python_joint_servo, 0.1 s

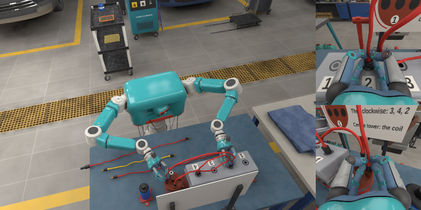R joints 96 59 -79 105 -164 44 44, 673 -118 160, 92 36 -16, 15 -70 -70, 10, tips 0 -9 120, 10 0 120, 0 15 122, -14 0 122. L joints 116 64 -106 100 -153 45 55, 705 233 165, 96 -7 -27, 14 -72 68, 15, tips 0 9 120, 9 0 119, 0 -19 123, -19 0 123. Torso joints 256. Base. Camera 1148 -230 1213, -68 15 -72, 28 96 -6
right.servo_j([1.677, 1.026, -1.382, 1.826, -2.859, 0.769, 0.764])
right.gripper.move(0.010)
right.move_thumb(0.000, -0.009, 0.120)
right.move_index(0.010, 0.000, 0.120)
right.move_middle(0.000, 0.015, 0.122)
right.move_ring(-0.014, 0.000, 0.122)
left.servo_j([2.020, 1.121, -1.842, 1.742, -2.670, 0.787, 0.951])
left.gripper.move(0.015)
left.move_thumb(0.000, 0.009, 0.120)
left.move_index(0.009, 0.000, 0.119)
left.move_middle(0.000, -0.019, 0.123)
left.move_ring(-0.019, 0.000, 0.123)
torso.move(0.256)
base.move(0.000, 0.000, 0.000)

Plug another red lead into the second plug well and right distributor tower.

right.servo_j([1.676, 1.027, -1.383, 1.828, -2.859, 0.770, 0.765])
right.gripper.move(0.000)
right.move_thumb(0.000, 0.006, 0.108)
right.move_index(-0.015, 0.000, 0.099)
right.move_middle(0.000, -0.016, 0.098)
right.move_ring(0.016, 0.000, 0.098)
left.gripper.move(0.000)
left.move_thumb(0.000, -0.004, 0.110)
left.move_index(-0.013, 0.000, 0.102)
left.move_middle(0.000, 0.015, 0.099)
left.move_ring(0.015, 0.000, 0.099)
